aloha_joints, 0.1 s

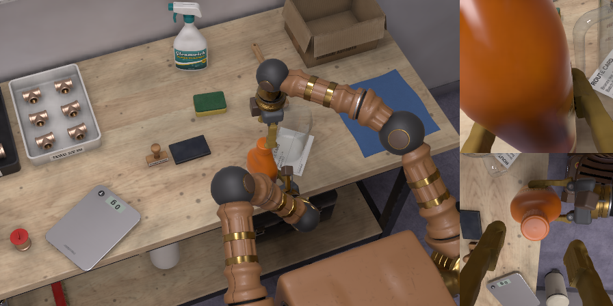R joints 132 -6 53 54 145 89 146, 517 14 335, 0 -1 -100, -98 19 -1, 62. L joints 115 -8 44 112 43 85 145, 514 19 123, 91 15 -39, 16 -99 -1, 60. Torso joints 462. Camera -336 455 1697, 51 -20 -84, -36 -93 1
[2.004, -0.138, 0.770, 1.946, 0.749, 1.483, 2.536, 0.60, 2.310, -0.103, 0.928, 0.943, 2.536, 1.553, 2.544, 0.62, 0.462]

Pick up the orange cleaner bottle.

[2.009, -0.144, 0.775, 1.949, 0.746, 1.480, 2.534, 0.50, 2.306, -0.105, 0.927, 0.933, 2.541, 1.555, 2.552, 0.62, 0.462]
